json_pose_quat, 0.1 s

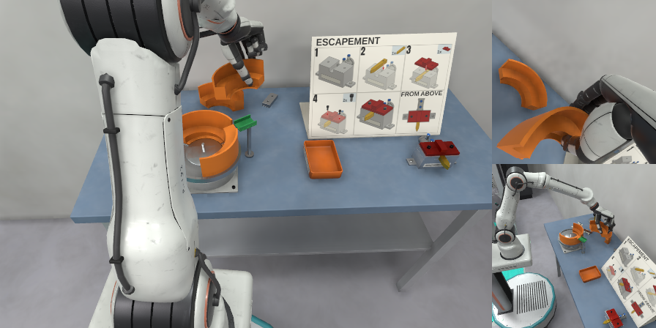R 733 -65 1040, 0 -34 -94, 100 -1 0, 25, tips 21 43 176, 34 89 178, 8 89 177, -14 61 79, -31 60 72. Base. Camera -69 -130 1538, 67 7 -74, 8 -100 -1
{"arm": {"position": [0.733, -0.065, 1.040], "rotation": [0.122, 0.699, 0.694, -0.124], "gripper": 0.025, "thumb": [0.021, 0.043, 0.176], "index": [0.034, 0.089, 0.178], "middle": [0.008, 0.089, 0.177], "ring": [-0.014, 0.061, 0.079], "little": [-0.031, 0.060, 0.072]}, "base": [0.000, 0.000, 0.000]}

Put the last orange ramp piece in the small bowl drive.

{"arm": {"position": [0.724, -0.029, 1.060], "rotation": [0.124, 0.641, 0.750, -0.106], "gripper": 0.010, "thumb": [0.025, 0.078, 0.163], "index": [0.031, 0.069, 0.172], "middle": [0.008, 0.073, 0.170], "ring": [-0.014, 0.062, 0.079], "little": [-0.031, 0.060, 0.073]}}
